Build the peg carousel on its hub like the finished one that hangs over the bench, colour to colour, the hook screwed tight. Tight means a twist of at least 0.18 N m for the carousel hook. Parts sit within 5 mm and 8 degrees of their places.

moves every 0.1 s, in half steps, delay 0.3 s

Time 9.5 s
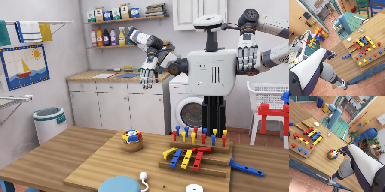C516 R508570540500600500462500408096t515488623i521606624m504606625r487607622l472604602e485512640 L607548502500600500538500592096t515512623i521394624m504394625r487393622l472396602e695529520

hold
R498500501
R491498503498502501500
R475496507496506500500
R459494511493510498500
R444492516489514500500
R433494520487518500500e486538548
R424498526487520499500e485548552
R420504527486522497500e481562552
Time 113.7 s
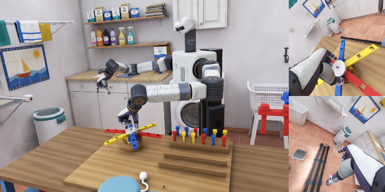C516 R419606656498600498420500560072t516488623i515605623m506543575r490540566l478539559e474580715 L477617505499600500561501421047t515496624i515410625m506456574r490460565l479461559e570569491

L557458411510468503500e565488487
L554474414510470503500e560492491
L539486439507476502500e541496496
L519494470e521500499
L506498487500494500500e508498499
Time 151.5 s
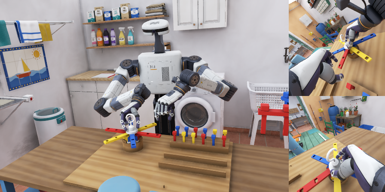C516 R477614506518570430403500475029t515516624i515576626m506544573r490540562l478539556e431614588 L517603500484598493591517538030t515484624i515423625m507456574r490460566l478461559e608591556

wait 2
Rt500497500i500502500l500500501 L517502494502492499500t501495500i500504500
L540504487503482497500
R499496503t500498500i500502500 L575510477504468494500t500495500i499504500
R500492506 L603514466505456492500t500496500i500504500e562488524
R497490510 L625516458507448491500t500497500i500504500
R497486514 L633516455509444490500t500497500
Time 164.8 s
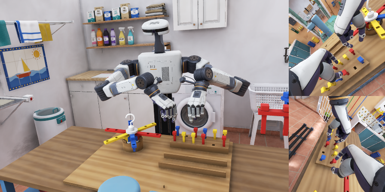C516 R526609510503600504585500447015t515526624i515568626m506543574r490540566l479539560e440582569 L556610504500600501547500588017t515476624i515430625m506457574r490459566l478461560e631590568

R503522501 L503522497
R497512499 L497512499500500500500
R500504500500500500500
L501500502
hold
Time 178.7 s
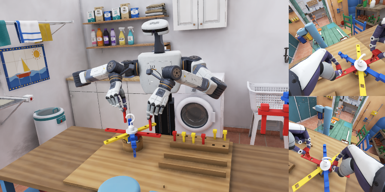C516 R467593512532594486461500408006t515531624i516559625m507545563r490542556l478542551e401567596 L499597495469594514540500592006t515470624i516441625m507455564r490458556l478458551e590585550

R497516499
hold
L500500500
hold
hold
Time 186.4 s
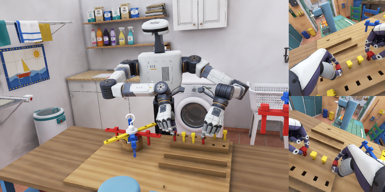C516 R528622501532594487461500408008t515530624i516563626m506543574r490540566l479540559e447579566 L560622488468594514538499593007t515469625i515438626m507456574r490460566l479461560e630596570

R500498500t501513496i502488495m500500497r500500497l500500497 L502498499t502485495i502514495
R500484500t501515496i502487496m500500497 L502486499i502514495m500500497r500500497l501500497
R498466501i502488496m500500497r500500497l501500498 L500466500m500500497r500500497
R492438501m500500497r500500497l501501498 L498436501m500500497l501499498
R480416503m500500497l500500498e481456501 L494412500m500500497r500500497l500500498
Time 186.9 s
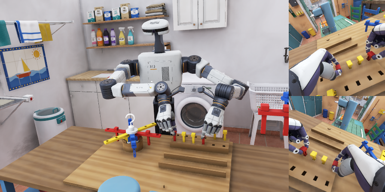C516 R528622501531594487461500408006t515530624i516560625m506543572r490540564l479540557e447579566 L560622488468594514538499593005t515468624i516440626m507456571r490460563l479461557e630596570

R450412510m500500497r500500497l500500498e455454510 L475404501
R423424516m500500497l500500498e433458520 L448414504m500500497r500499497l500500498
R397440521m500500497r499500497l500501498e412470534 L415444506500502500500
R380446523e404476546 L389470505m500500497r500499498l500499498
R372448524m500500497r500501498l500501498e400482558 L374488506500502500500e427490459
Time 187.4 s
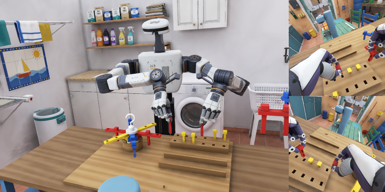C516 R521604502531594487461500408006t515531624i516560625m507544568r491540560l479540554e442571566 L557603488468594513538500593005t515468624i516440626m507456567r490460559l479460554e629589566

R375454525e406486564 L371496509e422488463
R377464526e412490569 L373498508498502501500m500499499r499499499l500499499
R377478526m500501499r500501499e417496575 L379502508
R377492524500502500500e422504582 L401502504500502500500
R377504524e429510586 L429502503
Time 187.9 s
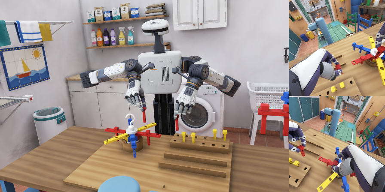C516 R490591509532594487461500408006t515531624i516560625m507544564r490541557l478541551e417565579 L527597489468594514539499592005t515468624i516440626m507456564r490459557l478459551e612585556

R381518525r499502499e435512590 L462508501
R387528524 L486512503
R410534521 L501512502
R433534514
R463532505
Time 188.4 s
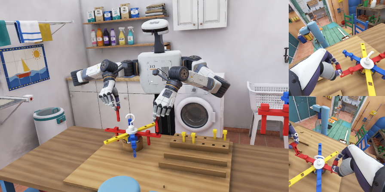C516 R458591515532594486461500408006t515531624i516560625m507545563r490543556l478541551e398566600 L508598490469594514540499592006t515468624i516440626m507455563r490458556l478458551e596584550

R484528502
R498518501
hold
hold
hold
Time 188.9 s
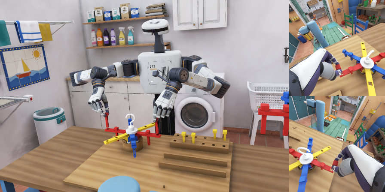C516 R446599518531594486461500408006t515531624i516560625m507545563r490543556l478541551e391569613 L508599490469594514540500592006t515468624i516440626m507455563r490458556l478458551e596585551

R498500501502504499500 L501502502494498502500
R498502501504506499500 L502506506491496505500
R500506500 L504508505493496505500
R501510502 L503510501
R500510500 L500508500
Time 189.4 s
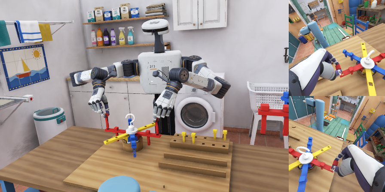C516 R446600518532594487459501409006t515531624i516560625m507545563r490543556l478541551e391570613 L508600491468594512539502592006t515468624i516440626m507455563r490458556l478458551e597585551

R498508501 L498508501
R498506501 L498506501
R500506500 L500506500
L500504500
hold
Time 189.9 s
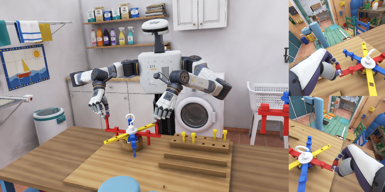C516 R446602518532594487458502409006t515531624i516560625m507545563r490543556l478541551e391570613 L508602491466594509538505592006t515468624i516440626m507455563r490458556l478458551e599588552

hold
hold
R500504500t503524491i504477491m500500501r500499501l500500501 L500504500t504476491i505524489m499500501l501500501
R500508500t505537482i507465481 L500508500t506463481i508536479r500499501
R500520500t506541478i508462477 L500520500t506459478i509539476r500499500
R500532500t506541478i508460476r500501499 L500532500500502500500t505458477i509539476
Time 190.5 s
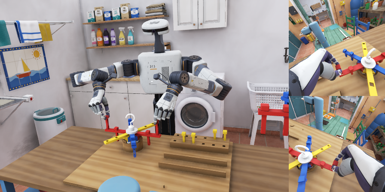C516 R446602518532594487458502409006t515531624i516560625m507545563r490543556l478541551e391571613 L508602491466594509538505592006t515468624i516440626m507455563r490458556l478458551e599588552

R501548502m500500499l500500499 L500548500m500500499l500500499
R500562500 L501560497t504460478i509541475
R499566498 L500564496
R497562499e501512502 L499558496
R498554501 L499548498
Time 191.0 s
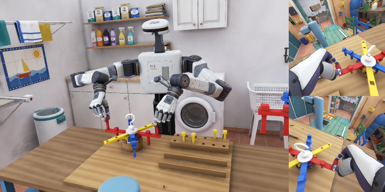C516 R446605518532594486458500409004t515533623i516560625m507545564r490543556l478541552e391572613 L508606491466593509539506592004t517466624i515440625m506455564r490457557l479458552e599591553

R497542499 L499538498
R499530498
L499516496
L499518496t504462479i509542474r500500499
hold
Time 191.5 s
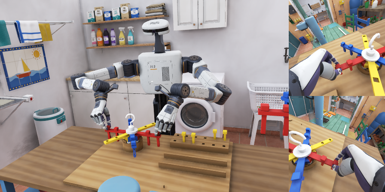C516 R446617518532594486458501409004t516534623i516561625m507545563r490543556l478541551e391575614 L509618491466593509539505592004t517466623i516439625m506455563r490457556l478458551e600597555

hold
R499508498 L497508497
R499500498t503530486i506467483 L497500497t502470486i506534483
R499496496t501511497i502488496 L499496496t501489497i502512496
R499496498t500499500i500501500 L499496498t500501500i500499500
Rt500498500i499504500 Lt500502500i499496500
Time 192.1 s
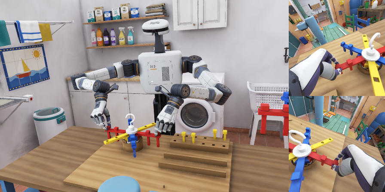C516 R446617518532594486458501409004t516534623i516561625m507545563r490543556l478541551e391575614 L509617491465593509539506592004t517466623i516439625m506455563r490457556l478458551e600597555

R500494500t500501499i499500500 L500496500t500499499i499500500
R500482500t500500499i499501500 L500484500t501500500i500499500
R502466499t500494500i500506500m500500502r500499502l500500501 L502472499t500507500i500494500m500500502r500501502l500501501
R518442496t500492501m500497504r500497504l501497503 L515472501t499508500m500503504r500503503l501502505
R541424489t500494501m500499507r500499505l501498505 L537482501m500500505r500502506l500501504
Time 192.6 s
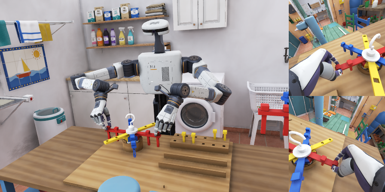C516 R446616518532594487458502409009t516531624i515563626m507545563r490543556l478541551e391575614 L508617491466594510539505592008t516469624i515436626m506455563r490457556l478458551e600596555

R576414481t500498501m499500506r500499503l501499503e528470436 L573494501t499502501i500499500m500500506r500501504l501502504
R603418473500498500500m499501506r500501504l501500502 L604500500502500499500m500500503l501501504e577496525
R621430468m500500502l500500502 L626500501504500499500m500500502r500500502l501500504e592492534
R629448468m500500502r500500503l500500502 L633500502m500500502r500500502e592492543
R629470469500498500500m500500502r500500502l500500502 L636502503504500499500r500500502l500500502
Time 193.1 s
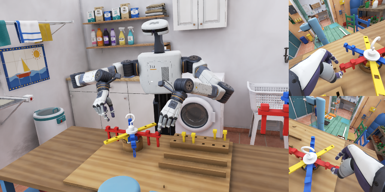C516 R454601516532594487458501409018t515524624i515569626m507543569r490541561l478539555e394570606 L516611491466594509539505592018t516477624i515430626m506456568r490460561l478460555e606594556

R627486468498498501500 L635500502m500500502r500500502
R627498468r500499501l501500502 L635502502504500499500m500500502r500500502
R631500467r500499501e603492426 L637500501m500500502r500500502
R631504467500498500500e606488435 L635500502m500500502
R629510468r500499501e610492445 L625502503502500499500
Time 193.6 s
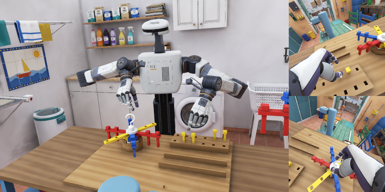C516 R486589508532594487460501408017t515524625i515570626m506543573r490542564l478539558e414565582 L550612492467594511538502592018t515476625i515430626m506457571r490460564l479461560e629592567

R629532469e614508452 L599504504
R627552468498498501500e614520462 L568506500501500497500
R622572468e613524471 L535514498
R615580470 L513522500502498499500e505506507
R595576476 L500514500e501498502
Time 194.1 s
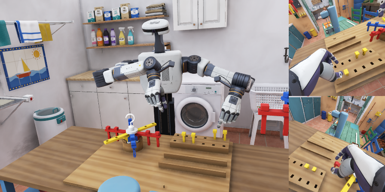C516 R520591499531594488461501408017t515524625i515570626m506543573r490540566l479539559e442563566 L582612493467594513538501592017t515476625i515430626m506457574r490460566l479461560e643589580

R568564483499498498500e567514497 L498504501500500500500e501492502
R533550492e533508498
R509534497 Le500500500
R499520498
hold
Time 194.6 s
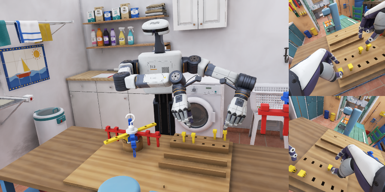C516 R548610493531594488462501407017t515524625i515570626m506543573r490540566l479539559e468569561 L587615493468594513538500593017t515476625i515430626m506457574r490460566l479461560e645589581

hold
hold
hold
R500508500 L500506500
R501516502500502500500 L501516502
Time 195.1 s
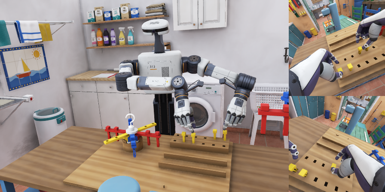C516 R549615492532594488462501407017t515524625i515570626m506543573r490540566l479539559e469569561 L587615493468594513538500592017t515476625i515430626m506457574r490460566l479461560e645589581

R501526502 L501526502
R500530500t500506500i500494500 L500530500t500493500i500506500
R500528500 L500528500
R500522500t500506500i500494500 L500522500t500493500i500506500
R500512500t499505500i500494500 L500512500t499494500i500506500
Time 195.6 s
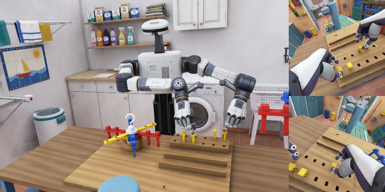C516 R549618492532594488461501408017t515524625i515570626m506543573r490540566l479539559e470571562 L587618493468594513538500592017t515476625i515430626m506457574r490460566l479461560e645590582

Rt499505500i500494500 Lt499494500i500506500
Rt500502499i500497499 Lt500497499i500504499
Rt501507498i501493498r500500499l500500499 Lt501491497i501509497m500500499r500500498l500500498
Rt501513496i502488496m500500497r500500497l500500497 Lt502486495i503513495m500500497r500500497l501500497
R500498500t502516495i503485495 L500498500t502484495i503514495r500500497
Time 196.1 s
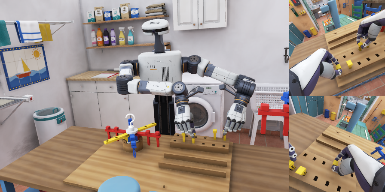C516 R549622492532594488461501408007t515531625i515562626m506543574r490540566l479539559e470574562 L587622493468594513538500592006t515468625i515437626m506457574r490460566l479461560e645591583

R498484501m500500497r500500497l501500497 L500486500i502514495m500500497r500500497l501499497
R498464501t501516495i502485495m500500497r500500497l501501498 L500466500m500500497r500500497
R498430501m500500497r500500497l501501498 L498436501m500500497r500500497l501500498
R492404501500496500500t502515495m500500497r500500497l500500498 L494412502m500500497r500500497l500500498
R466396500498488501500 L475404507501492502500
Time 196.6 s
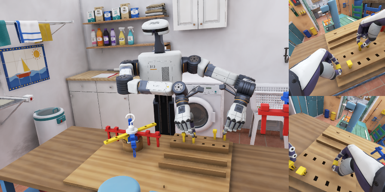C516 R549621492532594488461501408005t515532624i516561626m506543571r490540563l479539556e470573562 L587621493468594514538500592005t515467625i516439626m506456571r490460563l479461556e645591582

R435410498500480500500m500500497r500501497l500500498e427456505 L450414514500484500500m500500497r500499497l500500498e497486491
R401438496500468500500e390474515 L417444522500474500500e488482479
R375462495500458500500e370496524 L391470529502466499500m500500497l500499498
R360480496502454499500m500501498r499501499l500501499e364510537 L376490533502462499500e465504464
R358488497502452499500e376516546 L370496535500460500500m500499498r499499499e445514448
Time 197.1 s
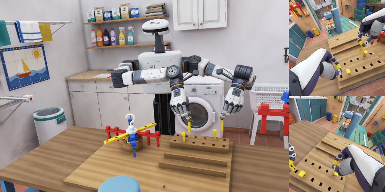C516 R543599492532594489468500405005t515532624i515561626m506544567r490540559l479540553e461563562 L582601495467594511533500594005t515468625i515439625m507456567r490460558l479460553e644586579

R360494496500452500500e394520548 L373502536500458500500
R362494495500452500500m500501499r500501499l500501499 L375498536500458500500r500498499l500499499
R360500496500452500500 L373500536500458500500
R360504496500452500500 L370500535500458500500
R362508495500452500500 L370500535500458500500
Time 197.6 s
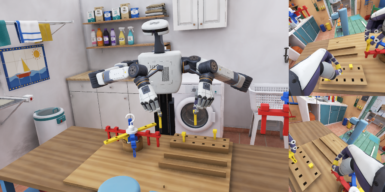C516 R508593492534594503508500400005t516533624i515561626m507545564r490541557l478541552e430565571 L551597502466594500500500600005t515468625i515439625m507455563r490459556l478459551e633586568

R369512497500454500500 L372500534500458500500e354488449
R390514498500462500500 L373500536501460502500e361452457
R421518499498470501500 L380500533500462500500e373424468
R455522499498482501500 L403500527500468500500e391420481
R481524501 L433502520502476499500e421440493
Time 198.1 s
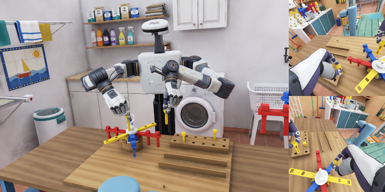C516 R472594491530594517548500412006t516533624i515561626m507546563r490542556l478542551e418570578 L518597511468594487463500593005t515468625i515439625m507455563r490457556l478458551e600586552

R498516501501498502500 L464508511e459462498
R502506499 L486512503500496500500e485482499
L500510500e502492499
L502504499501500502500e500500500
L500500500e500498500
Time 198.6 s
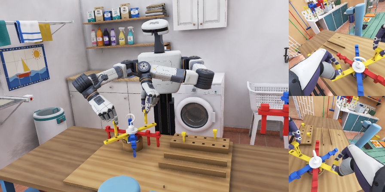C516 R460599492528594520560500420006t516533624i515561626m507546563r490542556l478542551e419572578 L496598517473594480442500581005t515468625i515439625m507455563r490457556l478458551e575570547

Le500502500
hold
R498500501497502499500 L498502501497498497500
R497502503495504498500 L495504504489496493500e487478500
R495506504495504498500 L494506507487496494500e487464499
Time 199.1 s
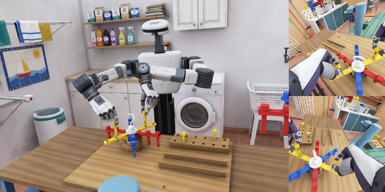C516 R460599491527594521560500420006t516533624i515561626m507546563r490542556l478542551e419572578 L496599517472594480441500581005t515468625i515439625m507455563r490457556l478458551e575569547

R495508504 L496508506492498496500e494472500
R499510503 L499510503e500486500
R502506499e497500503 L501506497e500486500
R502508499 L501506497e500486500
R500506500 L500508500e504484500
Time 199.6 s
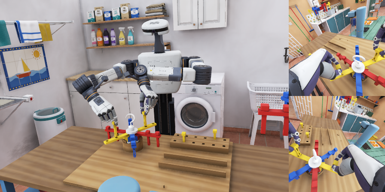C516 R459600492529594517558497419006t516533624i515561626m507546563r490542556l478542551e417574580 L495601518476593473439507579005t515468625i515439625m507455563r490457556l478458551e573565547

R500504500 Le498486501
hold
hold
hold
hold
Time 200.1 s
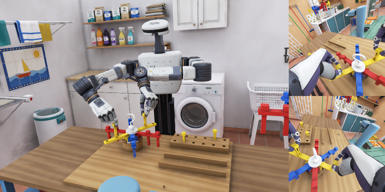C516 R460602492529594517558497419006t516533624i515561626m507546563r490542556l478542551e416574580 L495603518476593473439507579005t515468625i515439625m507455563r490457556l478458551e573561547

R500504500t502519494i504480493m500499500r500501500 L500504500t502480493i503517494l500500501
R500510500t504532486i507468484m500499501r500501501l501500501 L500510500t504468485i506529486m500500501r499500501
R500520500t505541478i508459475 L502520499499500498500t506458476i509539477
R500532500t506542477i508459474m500500499r500501500 L502532499
R498550501500500500500i509459475l500500499 L500546500t506459477i509540476m500500499r500500499
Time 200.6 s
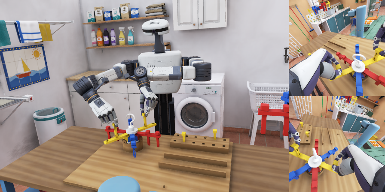C516 R460602492529594517558497419006t516533624i516561626m507545563r490542556l478542551e416574580 L495603518476593473439507579005t515467625i515439625m507455563r490457556l478458551e573561547

R497564497r500500499 L497554499500500500500i509541475
R497568497t505539479i509458474 L497558497t504461478i509542475e498526501
R497564497 L499556496e498522501
R497554499 L499546498
R499544498 L499536498
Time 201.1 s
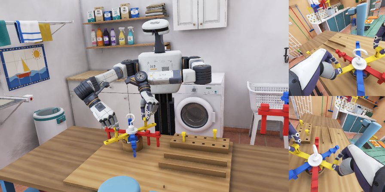C516 R460609492530594516558496419003t516535624i516562626m507545563r490543557l478542551e416578581 L495610518477593472439508579003t517464624i515438625m507455563r490457556l478458551e573566547

R499530498 L499522496
L499518496
hold
hold
R499508498 L499508496
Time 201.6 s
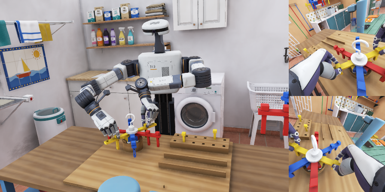C516 R460617492530594516558496418003t516535624i516562625m507545563r490543556l478542551e417582582 L495617518476593471439509579003t517465624i516438625m507455563r490457556l478458551e573569547

R499500498t503530486i507465483 L499498496t502469486i506534484
R499498498t501511497i502487496 L499496496t501489496i502512496
R497496499t500499500i500501500 L499496498t500501500i500499500
Rt500498500i500503500 Lt501502500i500496500
R500498500t500496500i500505500 L499494498t501504500i500495500
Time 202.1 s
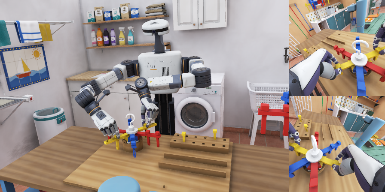C516 R460617492529594517558496419004t516534624i515562625m507545563r490543556l478542551e417582582 L495617518477593472439508579004t516465624i516438625m507455563r490457556l478458551e573569547

Rt500492500i500507500m500499505r500499502l500498504 L499480498t500509500i500492500m500501505r500500503l501502502
R500496500t499492500m500498507r500498506l500499503 L504464499t499508500i500496500m500502507r500501504l500501503
R500482500t499495500i500502500m500499508r500499505l501498506 L522450501t498504500i499499500m500502507r500502507l501502506e522470496
R504464500m500500506e500488500 L546446498m500500506r500501504e544466499
R522438502499508503500m500501504r500500502l500500503e491468499 L581462496m500499504r500499503l500500503e580476498
